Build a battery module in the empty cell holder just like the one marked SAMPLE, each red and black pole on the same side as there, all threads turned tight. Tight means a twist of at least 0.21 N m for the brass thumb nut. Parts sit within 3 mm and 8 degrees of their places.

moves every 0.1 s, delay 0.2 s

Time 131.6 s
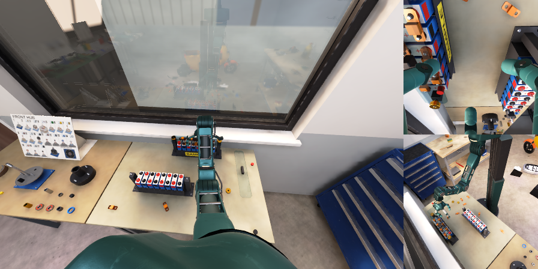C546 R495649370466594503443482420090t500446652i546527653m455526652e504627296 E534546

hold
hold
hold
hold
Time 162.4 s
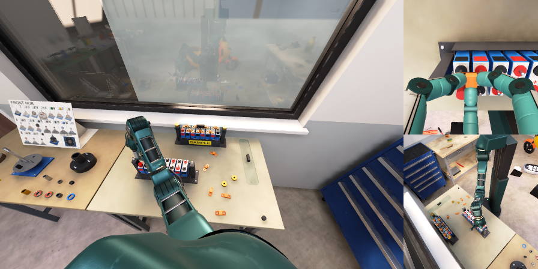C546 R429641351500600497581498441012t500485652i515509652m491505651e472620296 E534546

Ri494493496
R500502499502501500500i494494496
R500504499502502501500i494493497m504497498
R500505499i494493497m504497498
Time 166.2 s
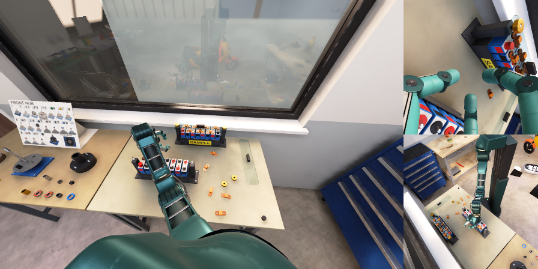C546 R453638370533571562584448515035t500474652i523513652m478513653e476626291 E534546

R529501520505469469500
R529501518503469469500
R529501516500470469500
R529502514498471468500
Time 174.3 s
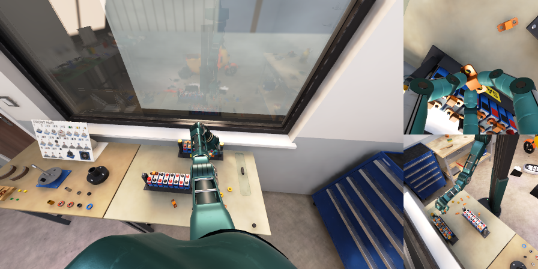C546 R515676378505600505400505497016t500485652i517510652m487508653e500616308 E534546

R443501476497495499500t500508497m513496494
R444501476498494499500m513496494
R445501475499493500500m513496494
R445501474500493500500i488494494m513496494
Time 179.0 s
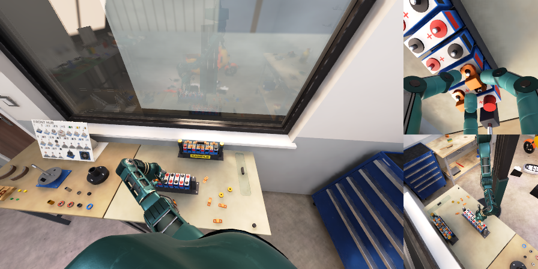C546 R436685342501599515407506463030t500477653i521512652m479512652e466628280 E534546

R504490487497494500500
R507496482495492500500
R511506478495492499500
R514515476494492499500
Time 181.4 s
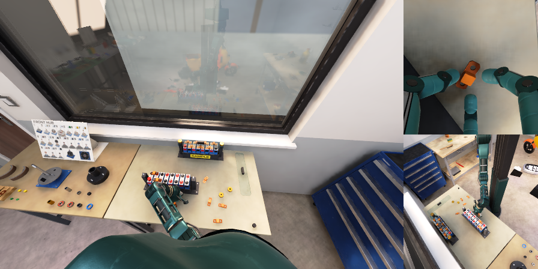C546 R459713317493600495416492447035t500474653i522513652m478513652e490646260 E534546

hold
hold
Rt500503500i498499500m502499500
Rt500505500i496498500m504498500
Rt500505500
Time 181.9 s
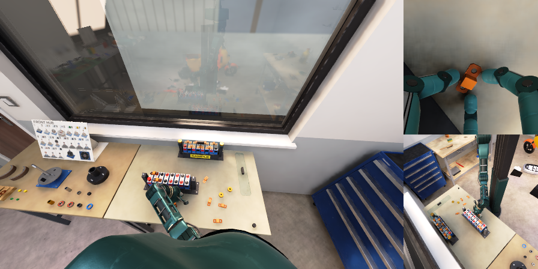C546 R458715317493600495416492447035t500474652i522513652m478513652e489646260 E534546

Rt500505500i496498500m504498500
Rt500505500i496498500m504498500
Rt500505500i496498500m504498500
Rt500500499i496498500m504498500
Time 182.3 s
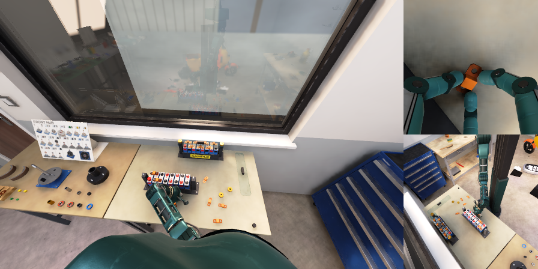C546 R458715317493600495416492447025t500480652i518511652m482511652e489646260 E534546

R500501500t500499500i495497500m505497500
Ri495497499m505497499
Ri494497499m506497499
Ri494496499m506496499
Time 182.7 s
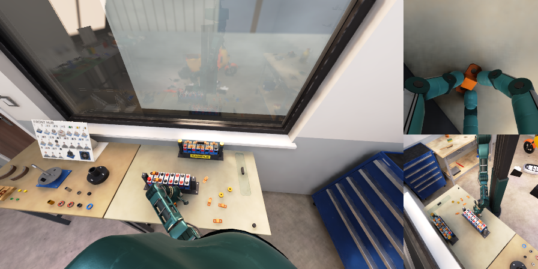C546 R458715317493600495416492447021t500480653i516509653m484509653e489646260 E534546

Rt500501500i498499499m502499499
Rt500505498i494497497m505497497
Rt500509496i490494494m509495494
Rt500511496i487493493m512493493
Rt500510496
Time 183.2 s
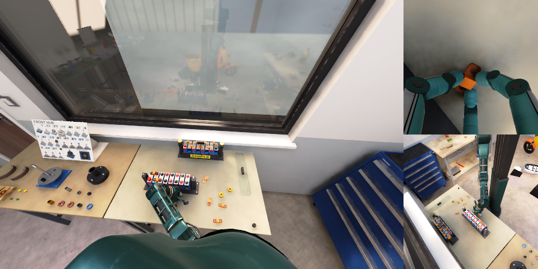C546 R458715317493600495416492447019t500480653i514508654m486508653e489646260 E534546

Ri488493493
hold
hold
R500496500
R500491500
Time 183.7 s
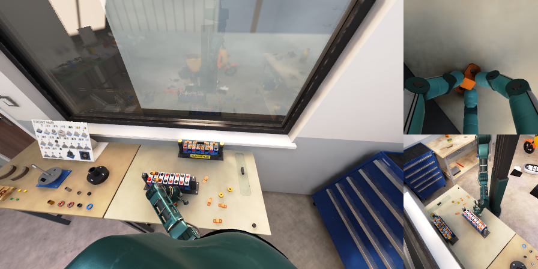C546 R458715317493600495416492447017t500480653i514508653m487508653e489646260 E534546

R498482502499498500500
R495473503498496500500
R491466505497492500500
R489461508496489500500
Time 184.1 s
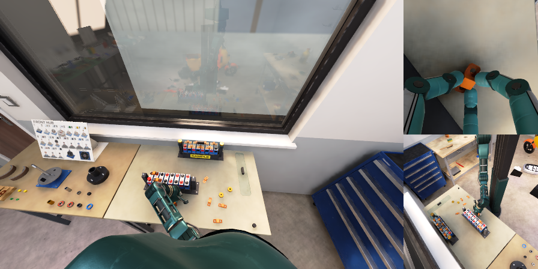C546 R458711317493600494416491446017t500480653i513508653m487508653e489646260 E534546

R487460512495485500500
R486462516495482500500i489492494m510493494
R487467519496480501500i489492494m510493494
R489472522498480501500i490492494m510493494
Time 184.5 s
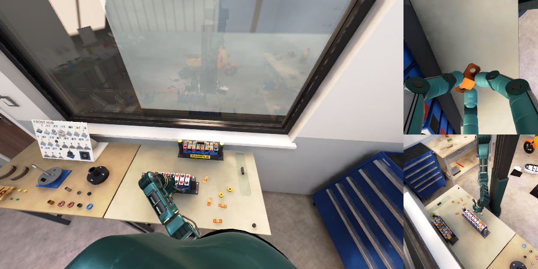C546 R454695321494599488426488433017t500480653i513508653m487508653e485644265 E534546

R490478525499480502500i490492494m510492494
R491483527500481502500i490492494m510492494
R493489529502481502500i490492494m510492494
R493495530503481503500i490492494m510492494
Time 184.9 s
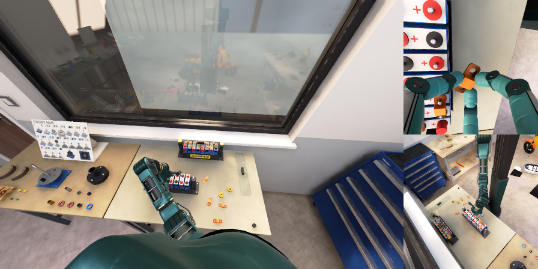C546 R449682330498598483450484415017t500480653i513508653m487508653e480639274 E534546

R493500528502482503500i490492494m510492494
R495502525502485503500i490492494m510492494
R496503519503489502500i490492494m510492494
R498503512502493502500i490492494m510492494
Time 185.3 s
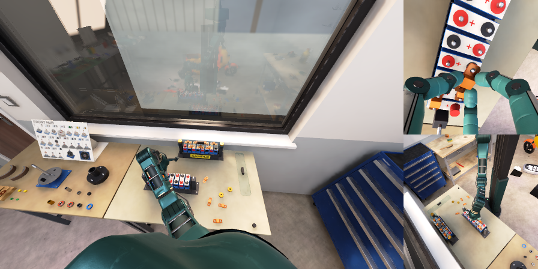C546 R446679343499599484477484404017t500480653i513508653m487508653e478634282 E534546

R499501506i490492494m509492494
R500500501501499501500i490491493m509492494
Ri490491493m509492494
Ri490491493m509492494
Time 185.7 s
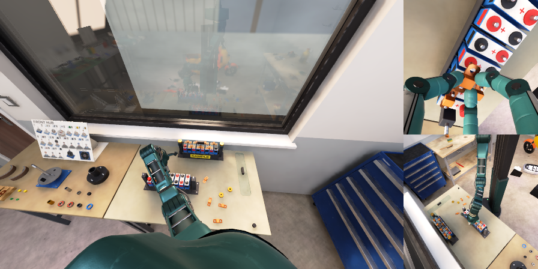C546 R445680349499599486489486402017t500480653i513508653m487508653e478632285 E534546

R500500500i490491494m509491494
R500501500i490491494m509491495
R500502500499500500500i490491494m509491495
R500504500i490491494m509491495
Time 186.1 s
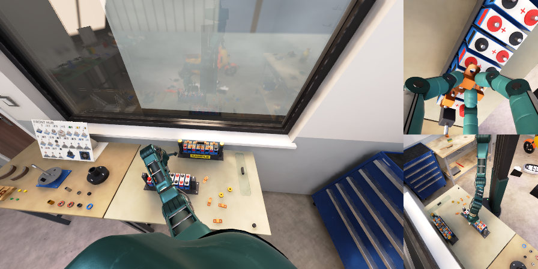C546 R445680349498599487490487401017t500480653i513508653m487508653e478632284 E534546

R500505500499500499500i490491494m509491494
R501507499i491491494m509491494
R500507499499499500500i491491494m509491494
R500507499i491491494m509491494
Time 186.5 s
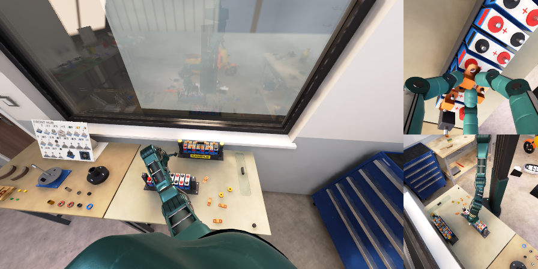C546 R445682349499599485490485402017t500480653i513508653m487508653e478632285 E534546

R500506500i491491494m509491494
R501505500i491491494m508491494
Ri491491494m508491494
R500501500i491491494m508491494
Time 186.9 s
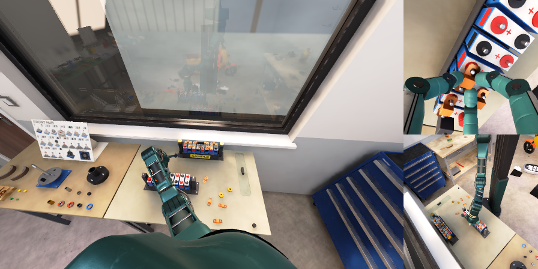C546 R445685349499599484490484402017t500480653i513508653m487508653e478632285 E534546

R500501500i491491494m508491494
Ri491491494m508491494
Ri491491494m508491494
Rt500508497i493493496m506493496
Rt500503499i498498499m502498499
Rt500499500i501500500m499500500
Rt500499500i501501500m499501500
Rt500498500i502501500m498501500
Rt500498500i502501500m498501500
Rt500495500i505503500m495503500
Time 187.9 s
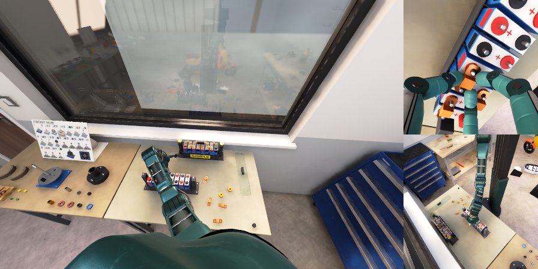C546 R445686349499599485490485402020t500479653i515508653m486508653e478632285 E534546

Rt500497500m495503500
Rt500499500
Rt500502500
hold
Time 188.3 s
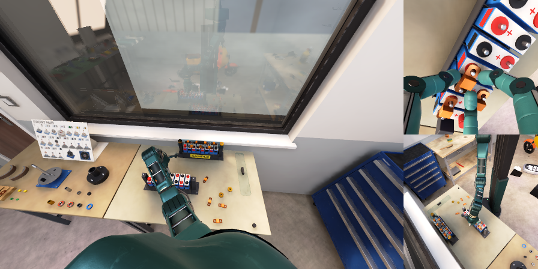C546 R445686349499599485490485402028t500475653i518511653m482511653e478632285 E534546

hold
R500496500
R501491501500501500500i500500499
R505487502500502499500
R511486505500505499500t500498500i502501500m499501500
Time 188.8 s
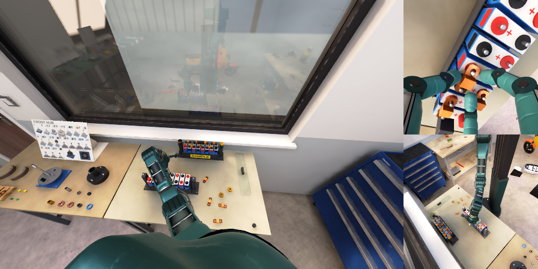C546 R445685349499599485490485402030t500477653i520512653m480512653e478632285 E534546

R522490510501509498500m498501500
R533497514501513496500i502501500
R543505518502517495500
R549512519502519494500
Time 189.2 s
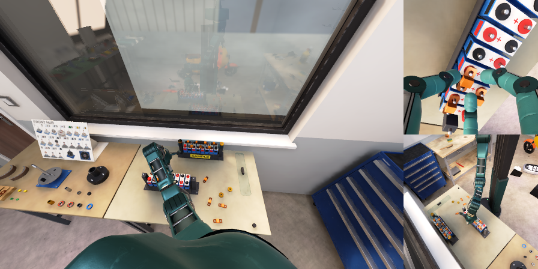C546 R450680351500599485482486403032t500475653i521512653m479512653e480632286 E534546

R552517516503520494500
R552518513504520495500
R551522507503521495500
R550525501503522496500
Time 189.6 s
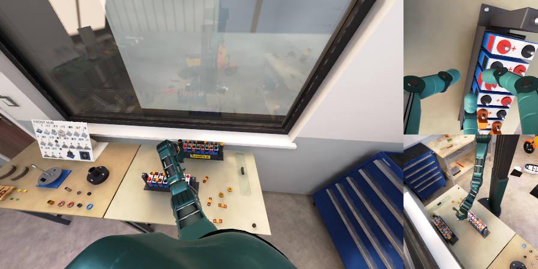C546 R471685358504599488455491411034t500475653i522513652m478513653e486632289 E534546

R548529495504523496500
R545531491504523497500
R540529489504521497500
R533525489504518497500
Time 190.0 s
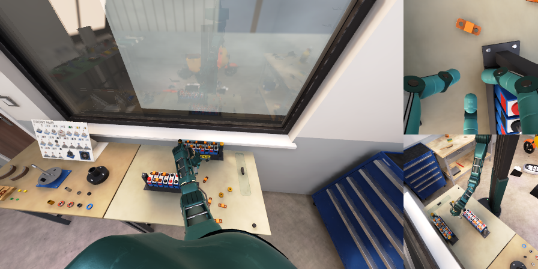C546 R493696359506599491428498431034t500475653i522513652m478513653e494634289 E534546

R523519491503513498500
R513511494502508499500
R506505497
hold
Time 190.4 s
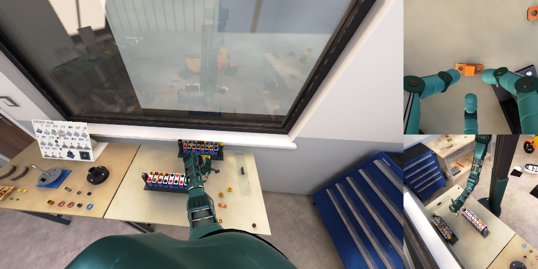C546 R508707355507600494412504453034t500475653i522513652m478513653e499636286 E534546

hold
R500500500500500500500
hold
R500502500
R499505500
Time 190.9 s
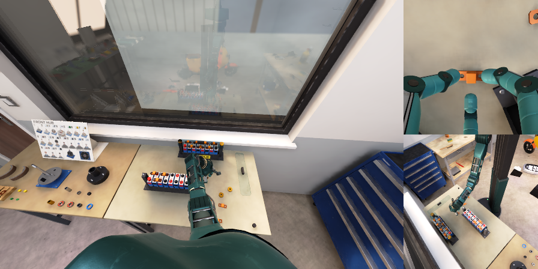C546 R509708354507600495410504456034t500475653i522513652m478513653e499637285 E534546

R499508500
R499511500
R500512500500501500500
R500511500
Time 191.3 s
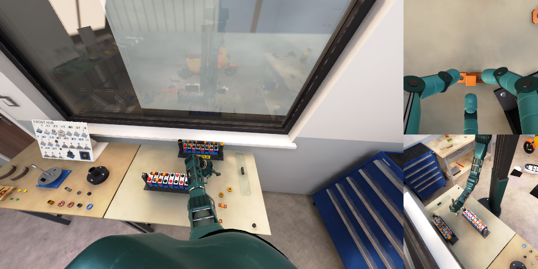C546 R509711354507600495410504456034t500475653i522513652m478513653e499636286 E534546

R500508499
R500506499
hold
hold
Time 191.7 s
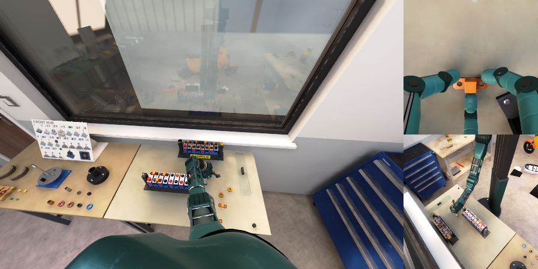C546 R509715354507600495410504457034t500475653i522513652m478513653e499635288 E534546

Rt500504500i498499500m502499500
Rt500506499i496498500m504498500
Rt500506499
Rt500506500i496497500m504498500
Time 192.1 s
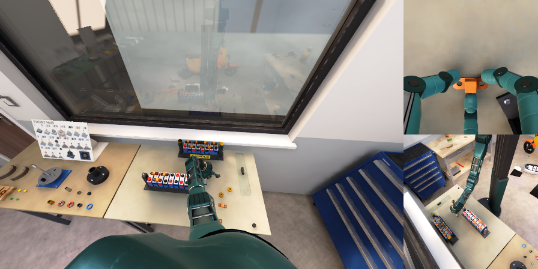C546 R509715354507600495410504457031t500477653i521512652m479512652e499635288 E534546

Ri496497500m503498500
Rt500504500i496497500m503498500
Ri495497500m499501501
Rt500503498i497498498m503498499
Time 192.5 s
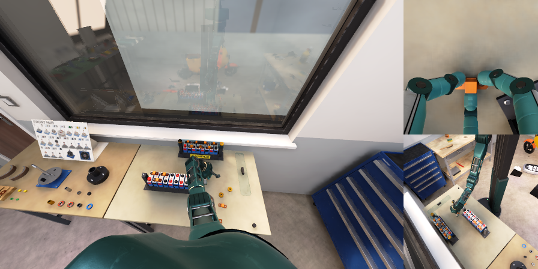C546 R509715354507600495410504457021t500483653i517510653m483510652e499635288 E534546

R500501500t500506497i493496496m508496496
Rt500509496i490495494m512493494
hold
Rm510494495
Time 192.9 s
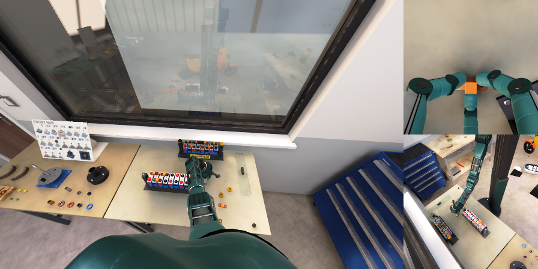C546 R509716354507600495410504457018t500484652i515508652m483510652e499635288 E534546

Ri491495495
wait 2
R500496500
R500491501501501500500
R498484503503506502500
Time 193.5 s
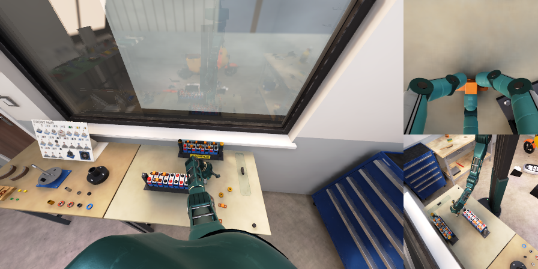C546 R509716354507600495410504457017t500485652i514508652m484509652e499635288 E534546

R496479505505513505500
R493476508509523510500
R490474511513532513500
R487474513514538515500
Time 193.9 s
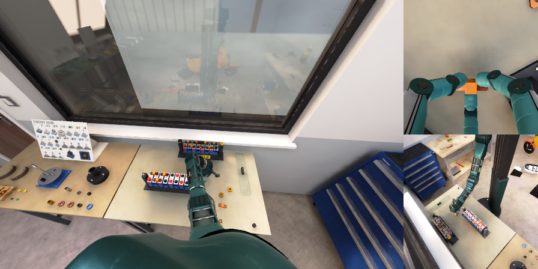C546 R508708356502600501404502471017t500485652i514508652m484509652e499636286 E534546

R484476514515542517500i491496495m510493495
R481476513515544518500i491496495m510493495
R479477510514544518500i491496495m510493495
R477478508514542517500i491497495m510493495
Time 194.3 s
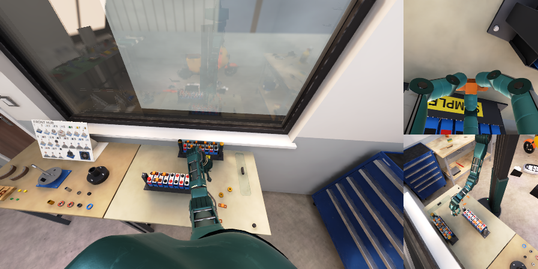C546 R501697362487595528406479527017t500485652i514508652m484509652e500637285 E534546

R476479506513541517500i491497495m510493495
R476482503512540517500i491497495m510493495
R477484500511539517500t499507496i491497496m510493495
R478486497509539517500t499507496i491497496m510493495
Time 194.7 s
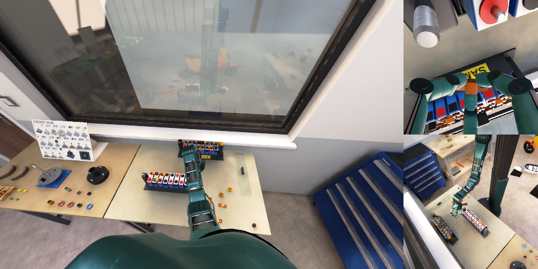C546 R491687366491583556448449568017t500485652i514508652m484509652e499639283 E534546

R478487494507539517500t499507496i491497496m510493495
R478489492506538518500t499507497i491497496m510493495
R479491489504537519500t499507497i491497496m510493495
R479493486502538520500t499507497i491497496m510493495
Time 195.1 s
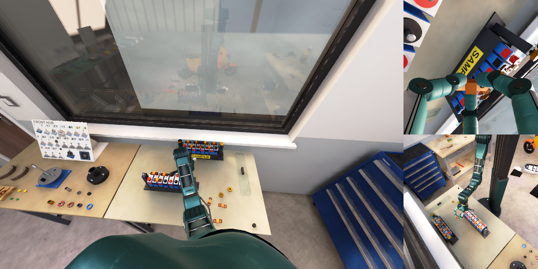C546 R481680365509574567507433574017t500485652i514508652m484510652e496640278 E534546

R479494485501539521500t499507497i491498496m510492495
R479495483500540522500t499507497i491498496m510492495
R479497481498541523500t499507497i491498496m510492495
R478499480495542524500t499507497i492498497m510492495
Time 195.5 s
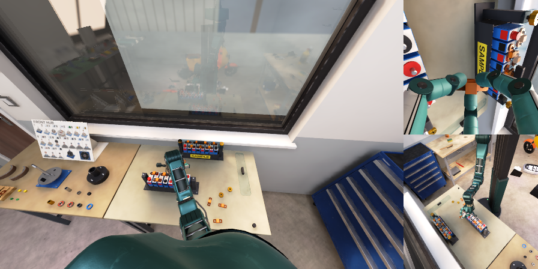C546 R471677359524577560564442549017t500485652i514508652m484509652e493642275 E534546

R479501479494541525500t499507497i492498497m510492495
R480503478492541526500t499507497i492498497m510492495
R480505478490541526500t499507496i492498496m510492495
R481506481490536524500t499507496i492498496m510492495
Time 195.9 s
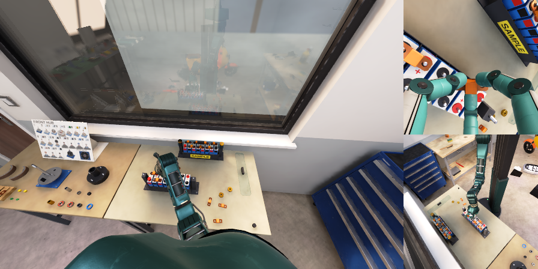C546 R462677349524589538597474499017t500485652i514508652m484509652e491643272 E534546

R483506484491531521500t499507497i492498497m510492495
R488505489493522515500t499507497i492498497m510492495
R493504493496513509500t499507497i492499497m510492495
R497502497498506504500t499507497i492499497m510492495
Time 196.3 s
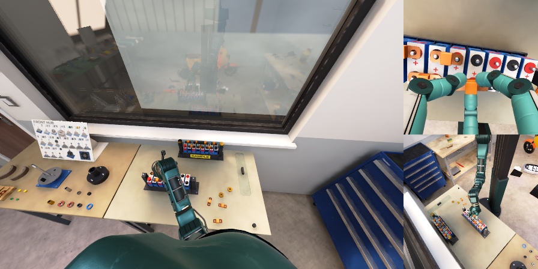C546 R453680341506599516587503451017t500485652i514508652m484509652e493645268 E534546

Rt499507497i492499497m510492495
R500500500500500500500t499507497i492499497m510492495
Rt499507497i492499497m510492495
Rt499507497i492499497m510492495
R501500500t499507497i492499497m510492495
R501501501t499507497i492499497m510492495
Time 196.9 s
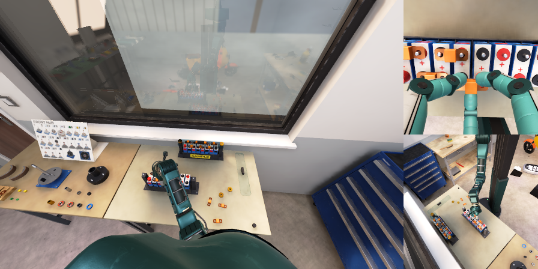C546 R451681340501599513583506444017t500485652i514508652m484509652e493645266 E534546

R501503501501499500500t499507497i492499497m510492495
R500505500t499507497i492499497m510492495
R500507500t499507497i492499497m510492495
R500507500501499500500t499507496i492499496m510492494
R501506500t499507496i492499496m510492494
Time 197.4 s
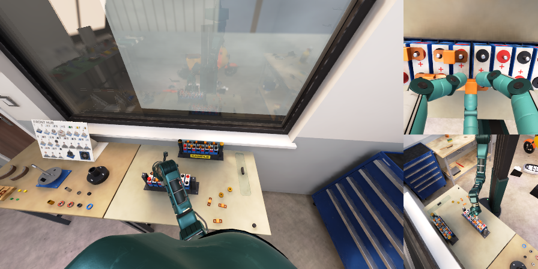C546 R452682340501599514583507445017t500485652i514508652m484509652e494645266 E534546

R501505500t499507497i492499497m510492495
R500504500t499507497i492500497m510492495
R500503500t499507497i492500497m510492495
Rt499507497i492500497m510492495
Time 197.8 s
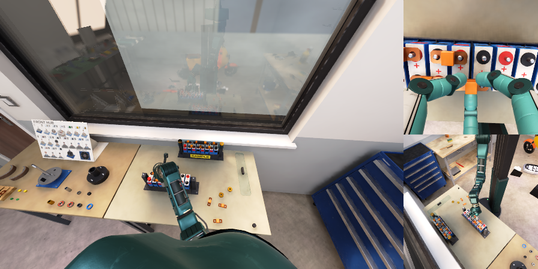C546 R452685340501599515584507446017t500485652i514508652m484509651e494646265 E534546

Rt499507497i492500497m510492495
Rt499507497i492500497m510492495
Rt499507497i492500497m510492495
Rt499505497i494500497m507494496
Rt500502499i498500499m503498499
Rt500499500i501500500m499500500
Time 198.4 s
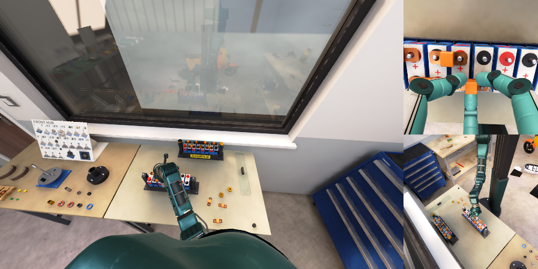C546 R452686340501599515584507446017t500485652i514508652m484509651e494646265 E534546

Rt500499500i501501500
Rt500498500i502501500m499501500
Rt500498500i502501500m498501500
Rt500496500i503502500m496502500
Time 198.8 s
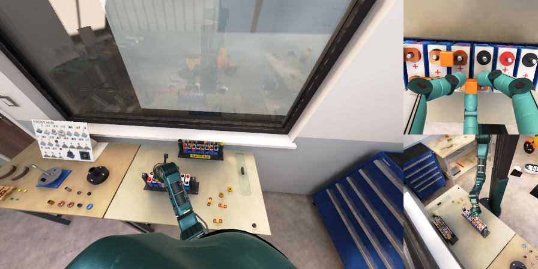C546 R452686340501599515584507446020t500484652i516509652m482510652e494646265 E534546

hold
Rt500496500i503501500m498501500
Rt500497500m500500501
hold
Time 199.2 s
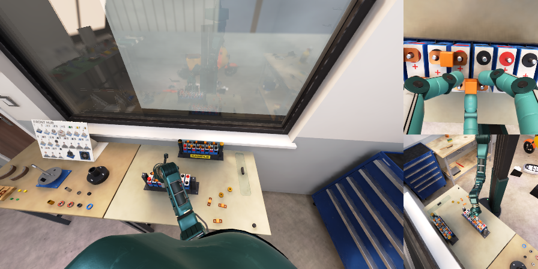C546 R452686340501599515584507446027t500480652i518511652m479512652e494646265 E534546

hold
R500495500
R501490500500501500500
R507485501500503501500
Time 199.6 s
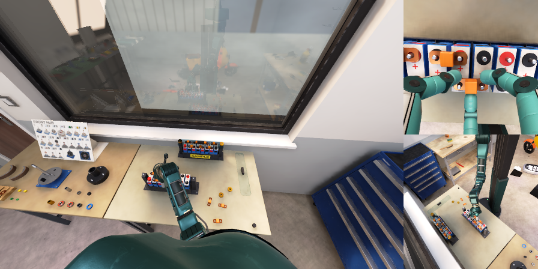C546 R452686340501599515584507446030t500477652i520511652m479512653e494646265 E534546

R515481502500505502500t500497500i502501500m498501500
R527481502500509503500
R539484502500514504500
R549490501501517504500
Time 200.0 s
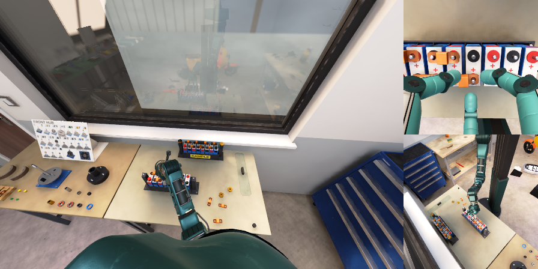C546 R455679341500599515581509442031t500476652i520512652m479512653e495646265 E534546

R552494501501518504500
R550498499501518504500
R545502498501517503500
R540506496500515502500
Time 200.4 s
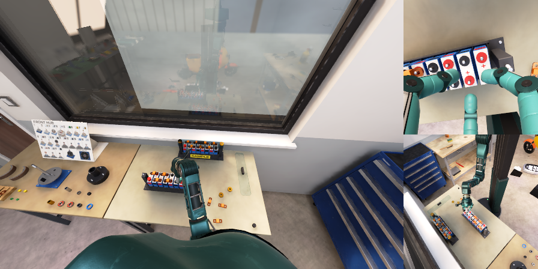C546 R475674341497599517564515425035t500474652i522512652m478513653e502648260 E534546

R535510494499513502500
R530515492499512502500
R527519490498510502500
R524524486496509502500
